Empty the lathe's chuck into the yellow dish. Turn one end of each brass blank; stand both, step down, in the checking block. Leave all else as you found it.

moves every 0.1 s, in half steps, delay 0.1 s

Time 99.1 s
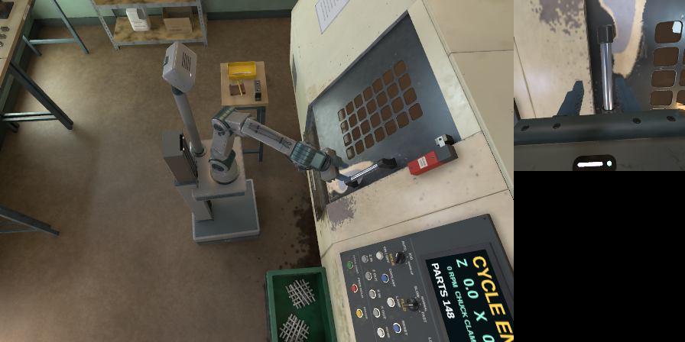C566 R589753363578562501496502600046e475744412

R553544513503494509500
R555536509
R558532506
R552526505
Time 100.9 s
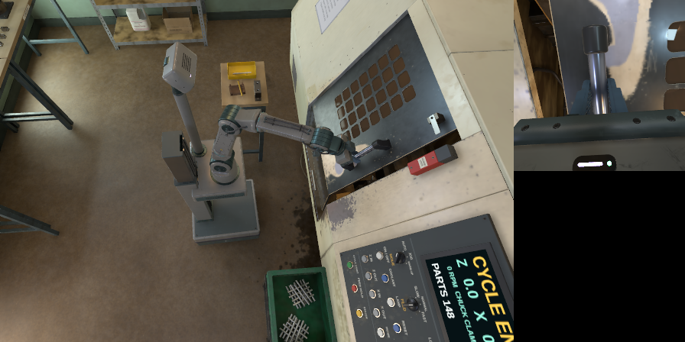C566 R605766389575566503495501600022e479744416

R492502655
R492502653
R494502655
R493502661
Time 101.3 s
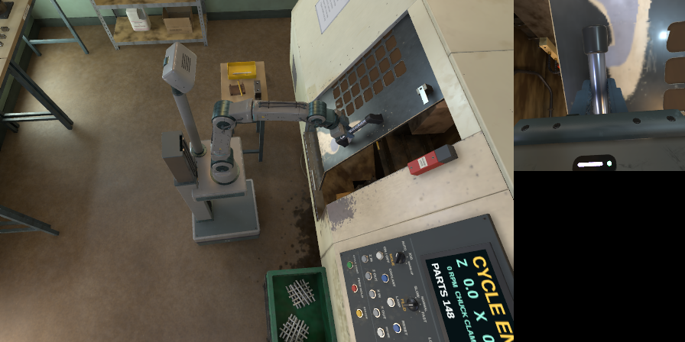C566 R602766420575566503495501600022e472743420

R493502661
R493502663502492500500
R493502663
R493502661
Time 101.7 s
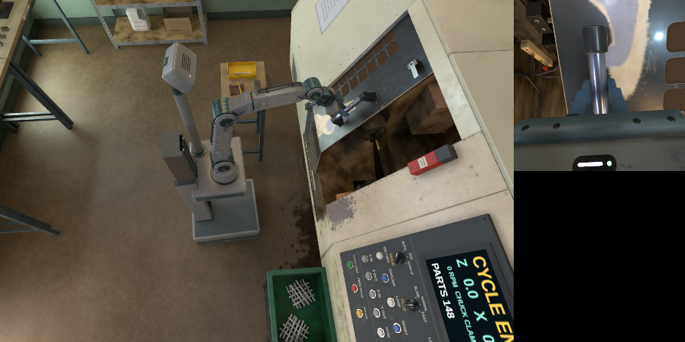C566 R600766444575566503495501600022e473743423

R495502651
R495502635
R496502605
R499502577
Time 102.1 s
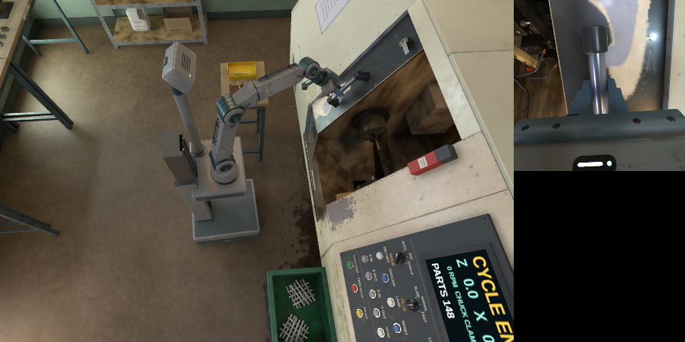C566 R598765470575566504495500600022e478745428

R501502545
R503502521
R502502511500496500500
R503502509
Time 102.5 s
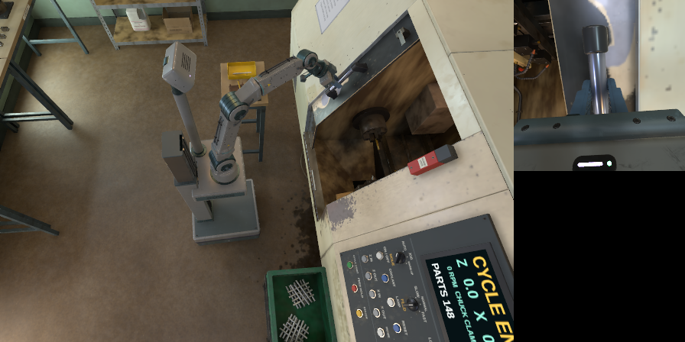C566 R597765479575566505494500600022e481745431

hold
R503502509500496500524
R503500505
R502500498
hold
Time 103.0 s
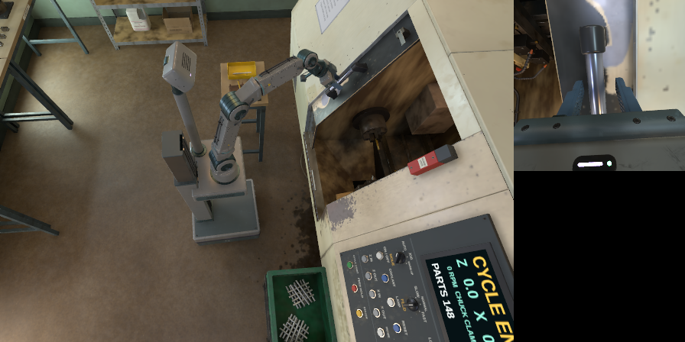C566 R598766480575566506492500600046e481745431

R495496495
R478488496
R456478495
R432464484500502502500
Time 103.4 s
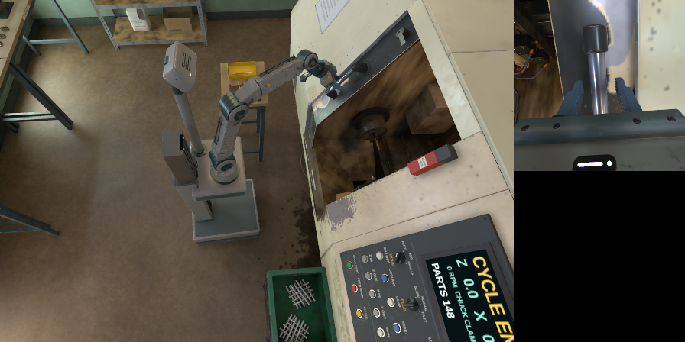C566 R596765479575566506492500600046e479745430

R426462471497504506500
R448470447494506511500
R479482421493510515460
R508494396490514521460
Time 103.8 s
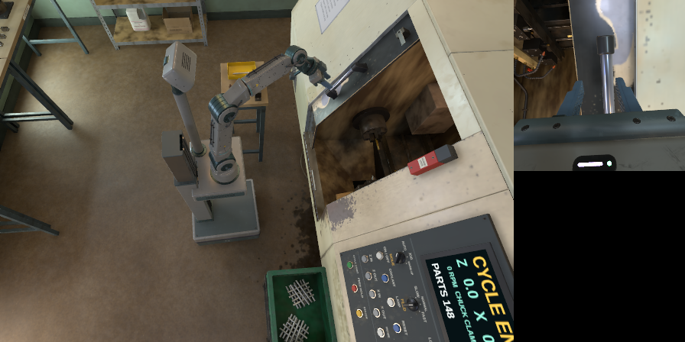C566 R583757471572570502495502600046e470743425

R520500380488516524468
R526500371487518526500
R526500371487518526500
R524502370486518524500
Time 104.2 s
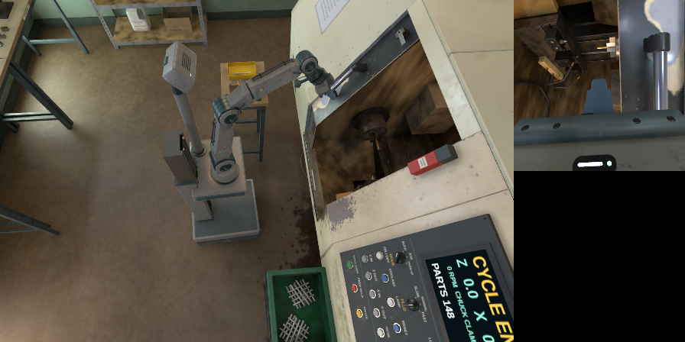C566 R587757446558581488506510599000e478744425

R522504372486516520500
R518506369487516516500
R514508369487516514500
R512510370488514510500
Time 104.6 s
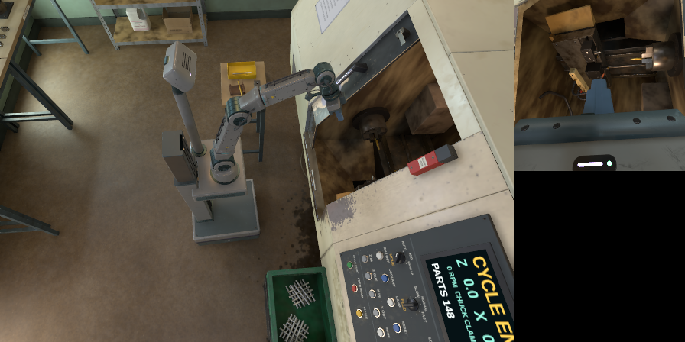C566 R591758422546586476514519597000e486746424

R510512370489512506500
R506514369489512502500
R504516369490510500500
R502520370488508498500
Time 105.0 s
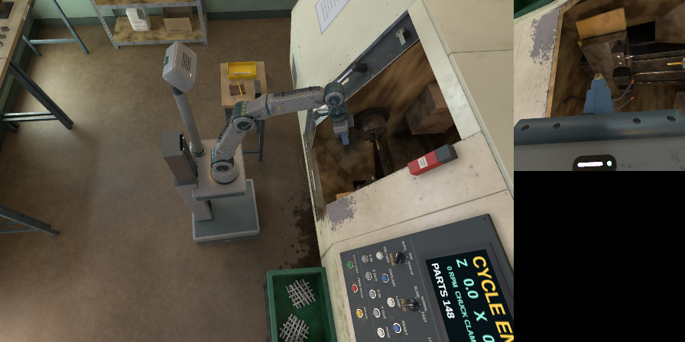C566 R594761392538586465522528593000e492748419

R499522372489508494500
R497520374489508492500
R495522371490508490500
R495524371490506488500
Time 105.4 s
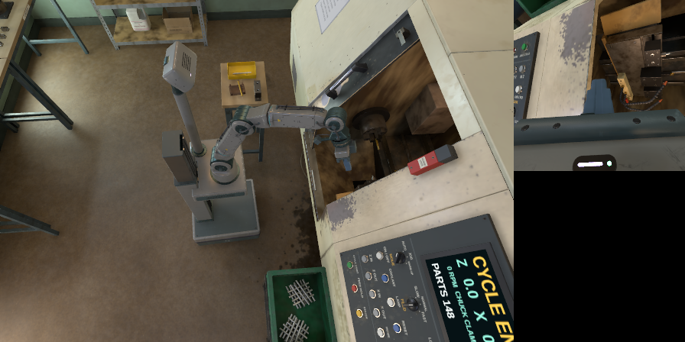C566 R594765365539581456529534589000e492748414

R493524373490506488500
R491524375490504486500
R493528375491504484500
R491530375491504482500
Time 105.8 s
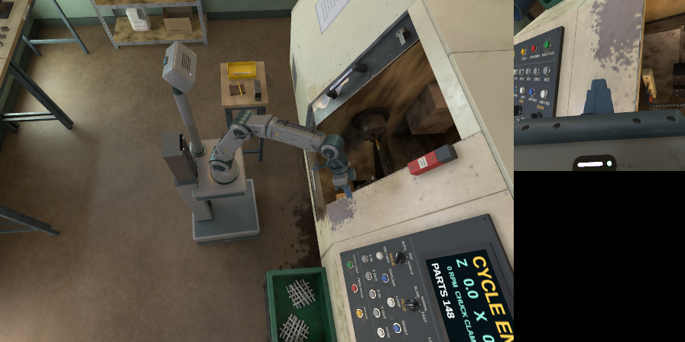C566 R593771338545574450535537586000e492749408

R489530376491504482500
R489530376489502482500
R489528376489502480500
R489530376489502480500
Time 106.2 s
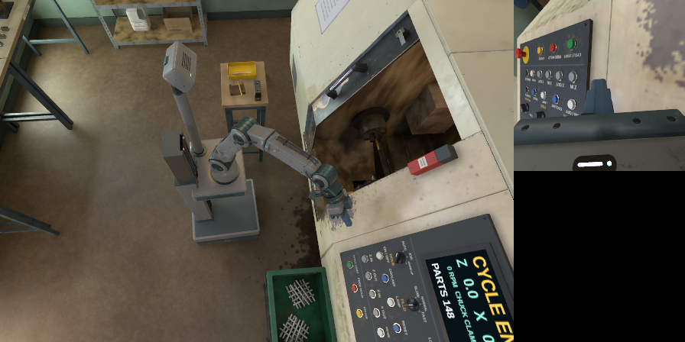C566 R592776316551566445541538583000e493750402

R489530376491502480500
R488532378491502480500
R488530378489502480500
R488530378489502480500
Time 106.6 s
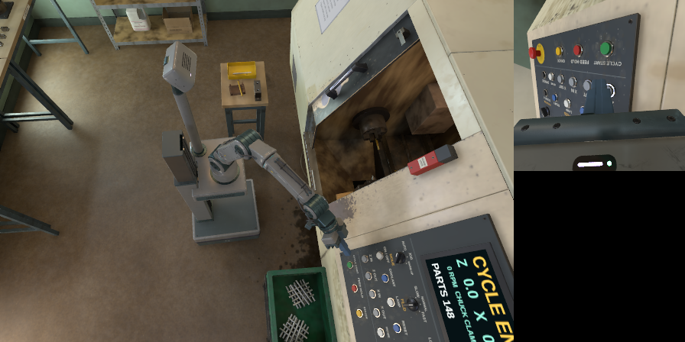C566 R589783286560553440549536580000e496756386

R488532378491502480500
R489532376491502480500
R489532383491502482500
R495528398491502484500
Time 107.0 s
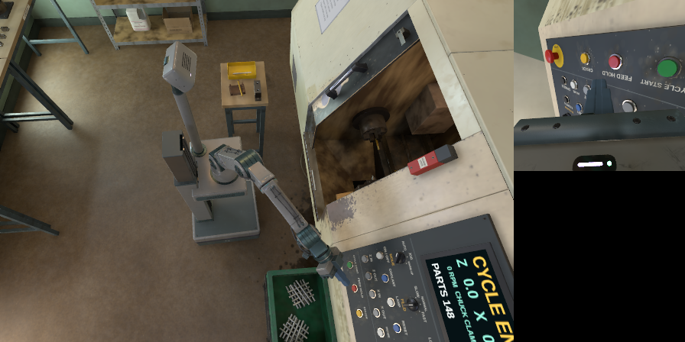C566 R587790261565540435555534576000e496767366

R505526420494500487500
R519522446495500491500
R528520464497500495500
R538518480
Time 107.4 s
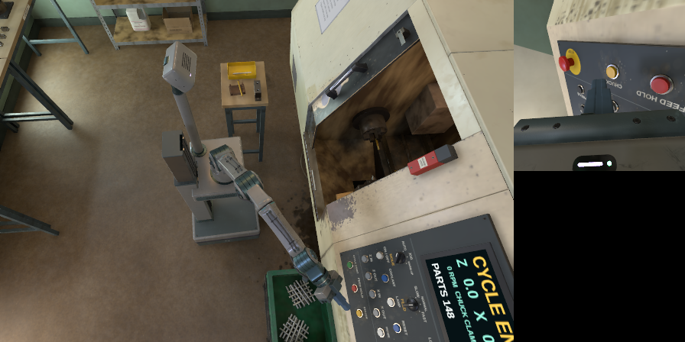C566 R588795245567532433558532575000e499779355

R541518487498500498500
R534516494
R525512498
R516506501
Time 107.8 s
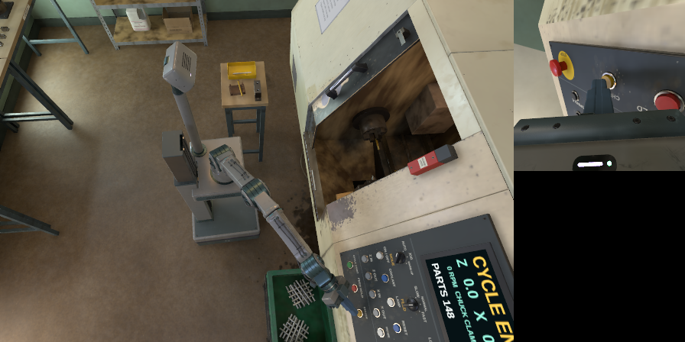C566 R595798242568531433559532574000e505786353

R514506500
R516506501
R518508501
R522510502
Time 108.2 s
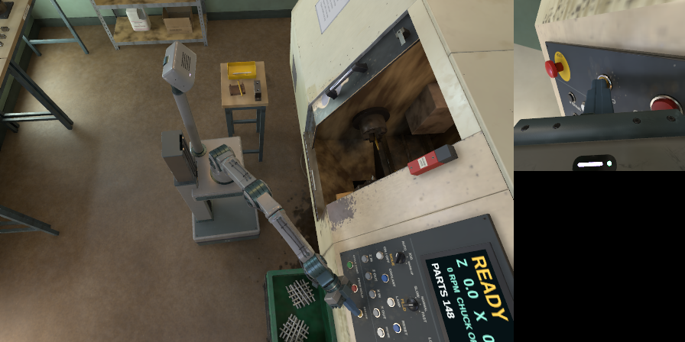C566 R596799242567531433559532574000e506788352

R524512500
R524512500
R526512500
hold
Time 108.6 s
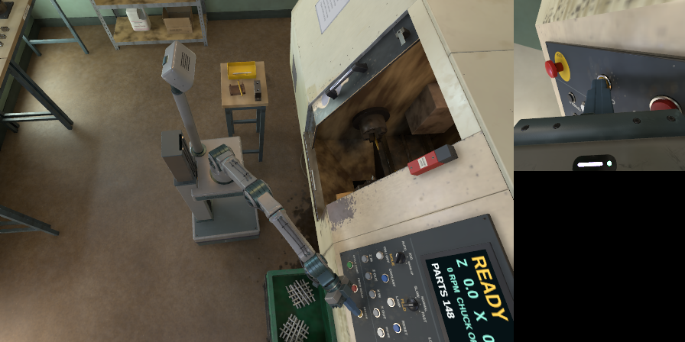C566 R597799242567531432560533573000e507789353

hold
R503502507
R479492517504498501500
R454484545510498502500
R437480574518500503500
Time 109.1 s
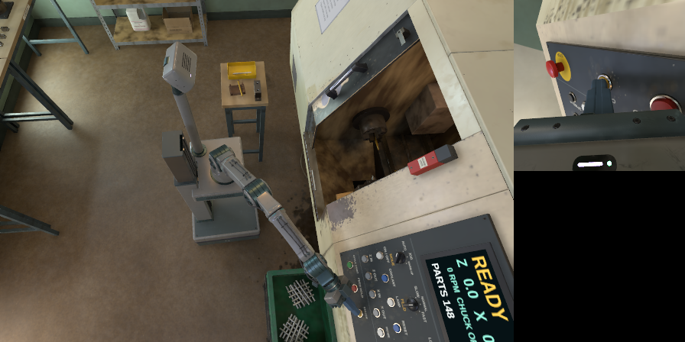C566 R595799244567532433559532574000e502780356

R439488597527502507500
R452504614537504510500
R464510626541506511500
R468510628541506511533
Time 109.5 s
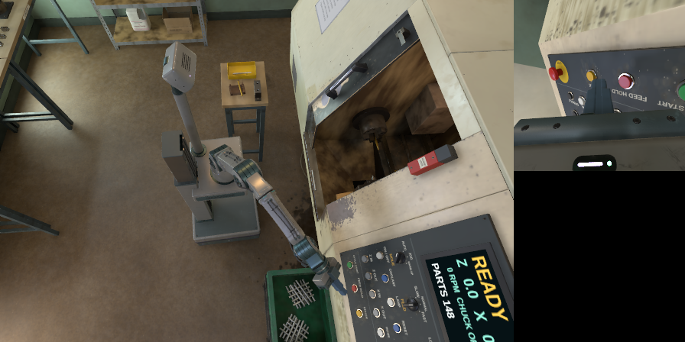C566 R585797266564548441558519579000e494761374

R470512631542504513500
R471514633542504513500
R473512635542504513500
R473510635543504511500
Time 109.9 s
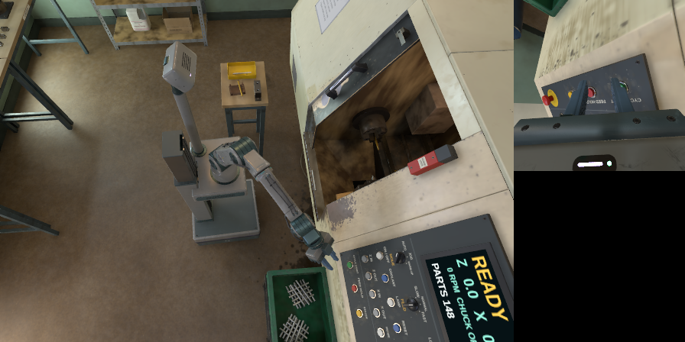C566 R579799289559566453560504580033e490754386

R475512636543504511500
R477512636543504511500
R485512637539506511500
R493514637535508510500
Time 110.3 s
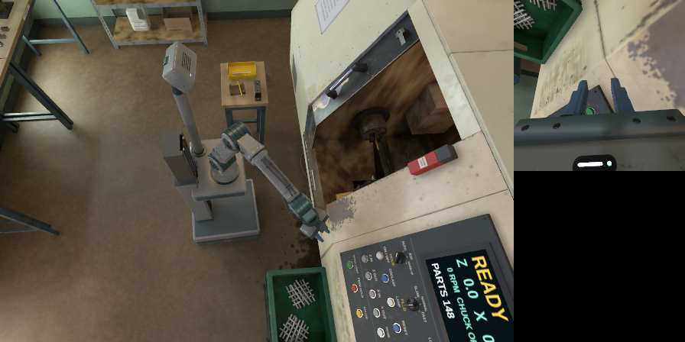C566 R573802321551583476563484576033e482747400

R504518634531512507500
R512520632528516505500
R525522626522518504500
R536524622516520503500
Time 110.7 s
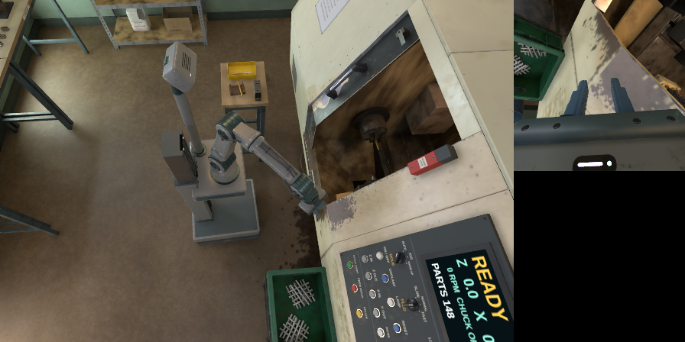C566 R574806348545589489571472565033e477745409

R549528616510524502500
R559530609504526499500
R568532603503528496500
R573534598503528496500
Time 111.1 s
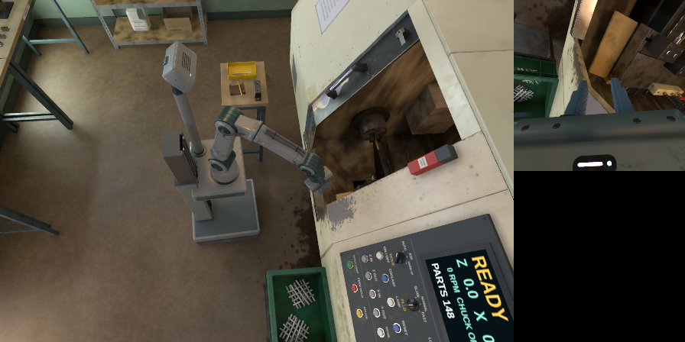C566 R584812372543589486581469550033e480745413

R577534594503524494500
R582534593504522490500
R586532590506520487500
R593532587511518486500
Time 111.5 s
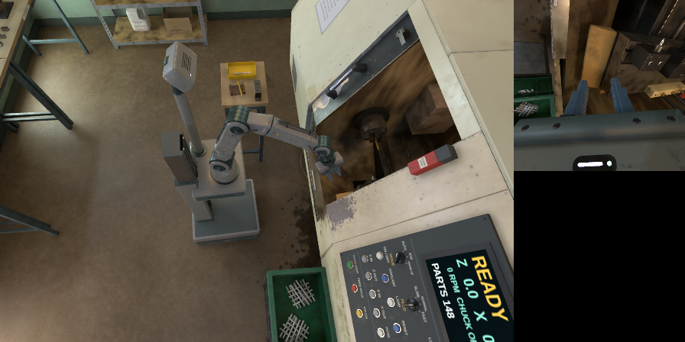C566 R600819392544588481587464535033e492748416

R595532583513514484500
R598534581514510480500
R602532578514506476500
R605530575517504474500
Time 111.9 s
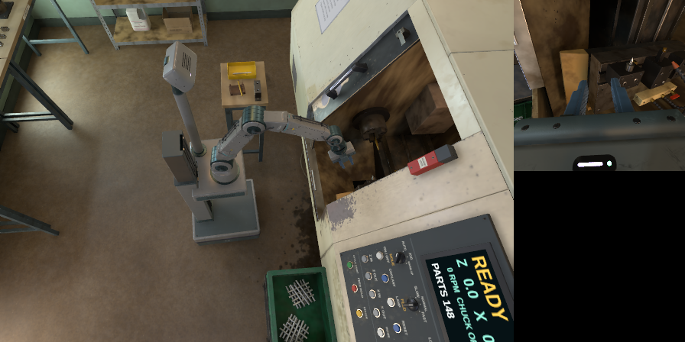C566 R617825407551585483585454524033e503752419

R607530573518504475500
R605530573519504473500
R602528568517504474500
R595526563516502476500
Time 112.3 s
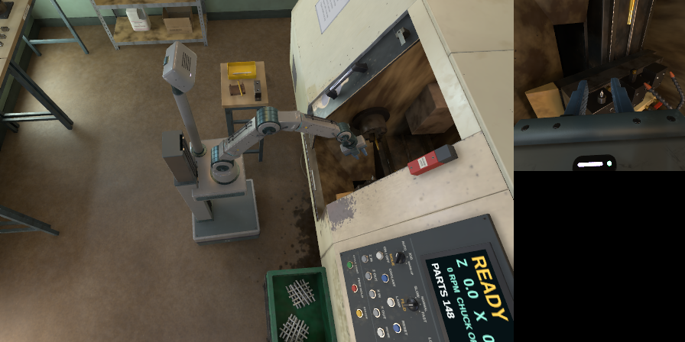C566 R639831423564576491577437514033e517761424

R575518549514502480500
R553512533509502485500
R526504515
R510502504
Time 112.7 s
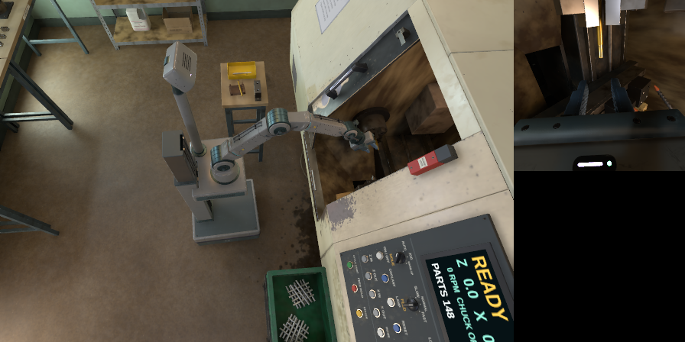C566 R655836434573568497568427506033e528771430

R500498498500500498500
hold
hold
hold
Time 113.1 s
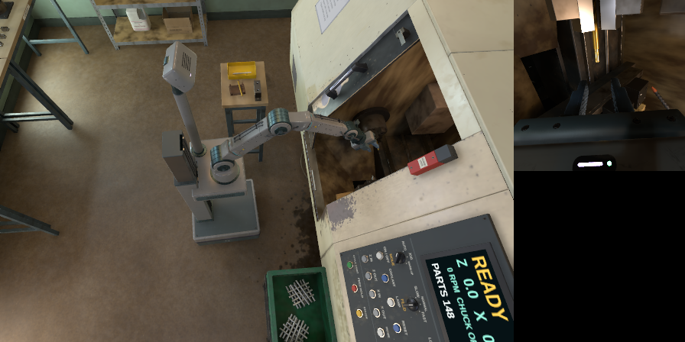C566 R656836435574567497567426505033e528772430

hold
R500500498
R501498496
hold
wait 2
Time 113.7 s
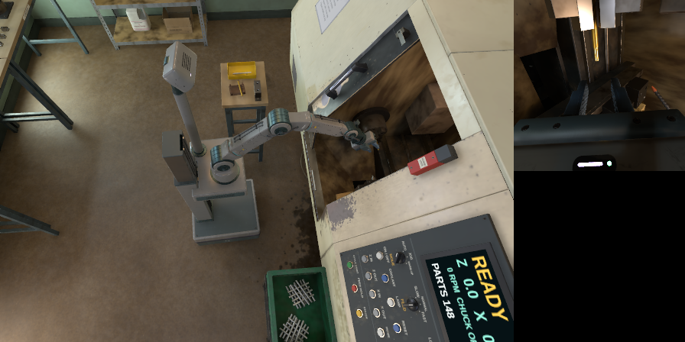C566 R656836434575567497567426505033e528771430

R509510518500500500494
R518522536
R530534552e528538525
R533534554
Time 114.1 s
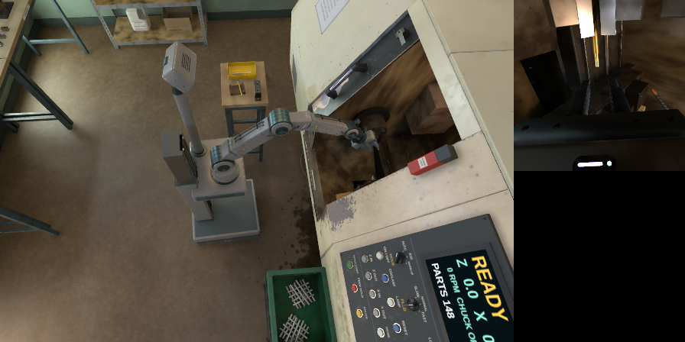C566 R658838438574567497567426505027e530774432

R533534542
R530530529
R527526519500498500500
R524522512
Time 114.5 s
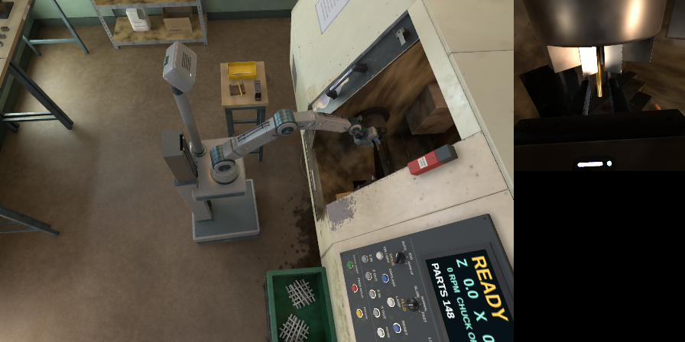C566 R665846447574567497567426505027e538785437

R515516507
R506506503
hold
R500500498500500500473
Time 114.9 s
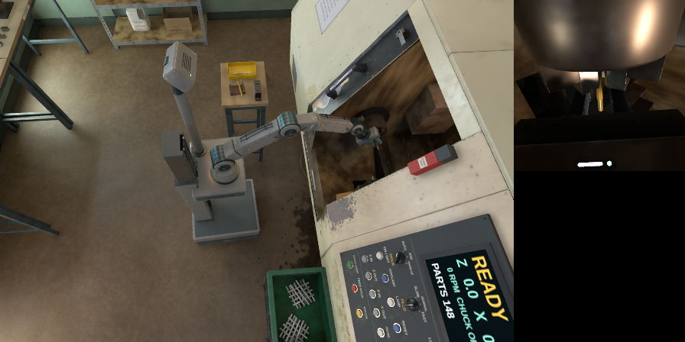C566 R668848449574567497567426505027e540788438

hold
R500500500
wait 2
R499500494
R500500490
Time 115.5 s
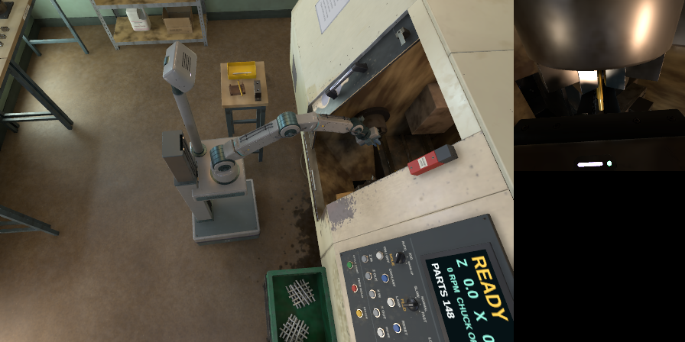C566 R668848448574567497567426505009e540788438

R500500488
hold
hold
hold
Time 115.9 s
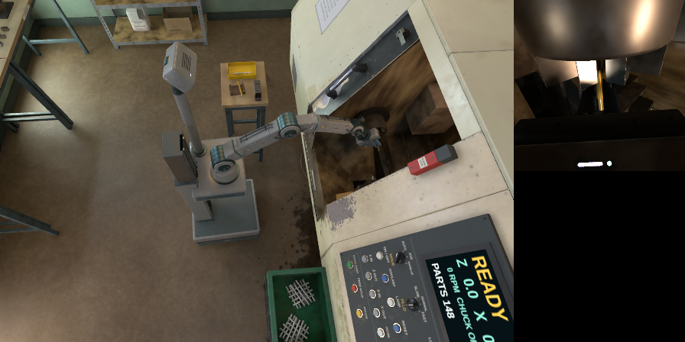C566 R668848447574567497567426505009e540788437

hold
R502498490
R506498477
R508498463
R507498457
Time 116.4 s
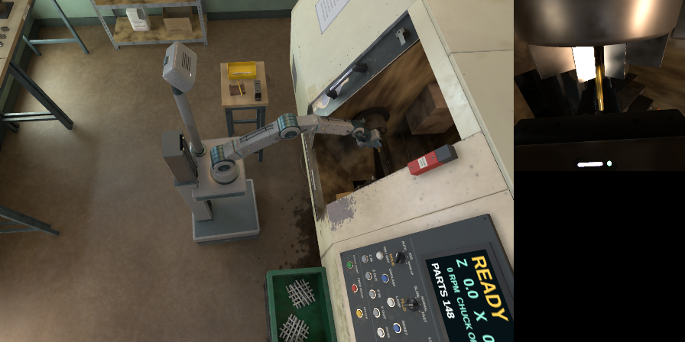C566 R669848444574567497567426506009e540788435

R506500454
R505500448
R502500438
R499496433
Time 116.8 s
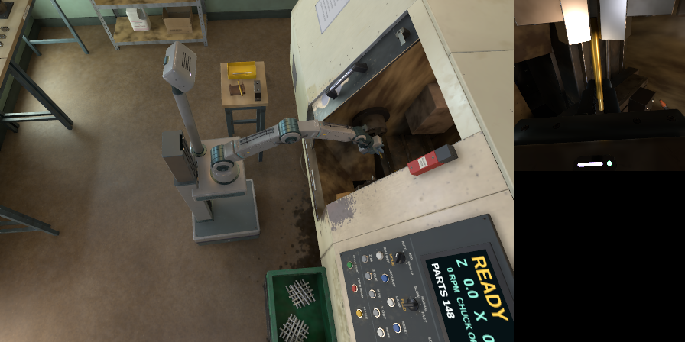C566 R670848432574567498567426505009e541787427

R479478442
R454458460
R420446470493498503500
R397452474487492506500
